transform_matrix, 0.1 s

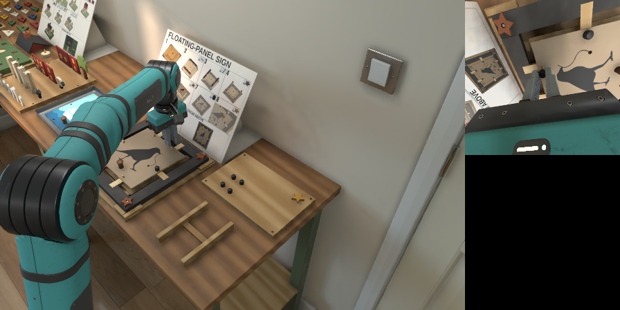R 680 -406 871, 0 0 -100, -35 94 0, 13. Base. Camera -246 -197 1642, 68 -31 -67, -41 -91 0
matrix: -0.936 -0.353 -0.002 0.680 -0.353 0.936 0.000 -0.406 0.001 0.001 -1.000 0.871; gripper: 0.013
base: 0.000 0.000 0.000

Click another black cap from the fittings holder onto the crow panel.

matrix: -0.936 -0.353 -0.001 0.680 -0.353 0.936 0.000 -0.406 0.001 0.000 -1.000 0.851; gripper: 0.000
